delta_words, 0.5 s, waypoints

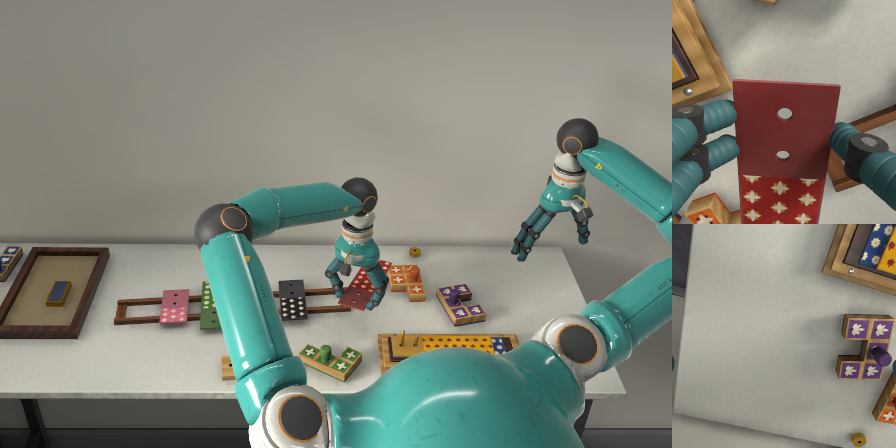R 443 850 1182, -1 100 0, -94 -1 -35, 126, tips 0 -75 146, 12 74 147, -12 74 147. L 61 969 1158, 2 100 -2, -92 3 39, 51, tips 0 34 145, 12 -34 147, -12 -34 147. Base. Camera 1063, 1 57 82, 100 -2 0

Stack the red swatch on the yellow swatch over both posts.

R right 0 tipright 1 L right 56 near 40 cw 36 tipright 1 close 14t500488497i500510499m500510499 B500500500
